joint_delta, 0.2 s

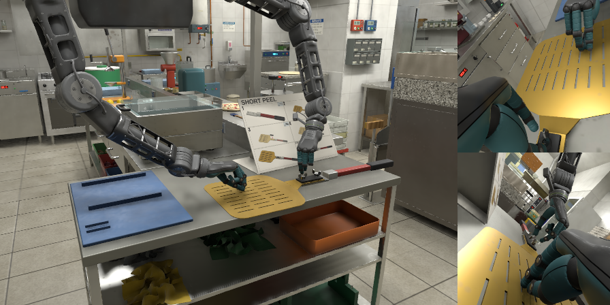R joints 12 -3 -96 51 61 20 -46, 184 246 13, 25 48 -84, 18 83 52, 0, tips 15 50 122, 25 52 126, 6 54 126, -10 42 59. L joints 10 77 -75 81 -8 27 44, 251 470 55, 0 0 -100, -53 85 0, 9, tips 15 -29 124, 15 -64 125, 6 -44 74, -10 -40 66. Torso joints 669. Base. Camera 1094 -365 484, -81 51 -30, 53 85 -1

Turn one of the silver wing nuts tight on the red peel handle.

R501494495485499502507500t501498500i498494498m500494497r500500500 L508473493461481520495499t499499500i500501500m500500499r500500499 B500500500
